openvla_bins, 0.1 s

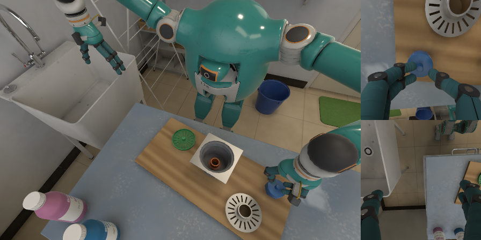R -274 -198 620, 7 57 82, 92 29 -27, 126, tips 0 -75 146, 12 74 147, -12 74 147. L 298 192 518, 7 56 82, -84 -42 36, 19, tips 0 21 144, 12 -15 146, -12 -15 146. Base. Camera 630, -7 -57 -82

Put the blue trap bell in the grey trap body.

128 128 128 128 128 128 255 128 128 128 128 128 128 128 128 128 128 130 130 128 128 128 37 128 134 130 128 124 130 128 123 130 128 128 128
